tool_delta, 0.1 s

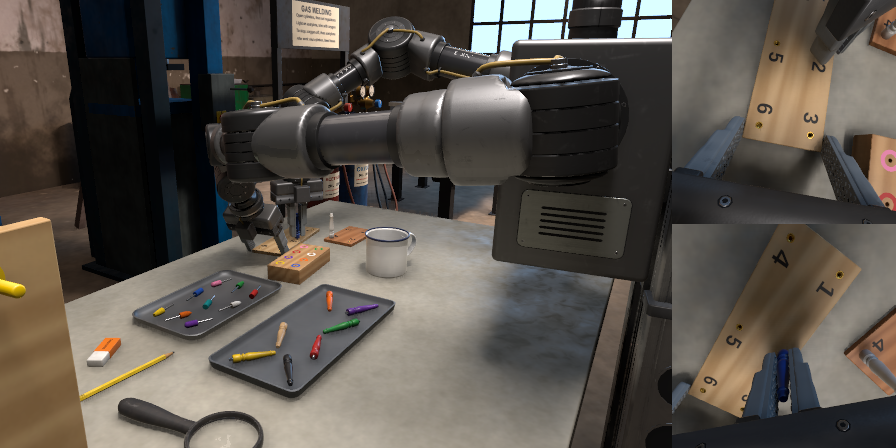R -88 367 1143, 0 100 0, 92 0 40, 11. L -148 380 1064, 21 85 49, 92 0 -39, 75. Base. Camera 397, 0 29 96, 100 0 0

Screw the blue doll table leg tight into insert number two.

R500500501500500557497 L500500500500500500495 B500500500
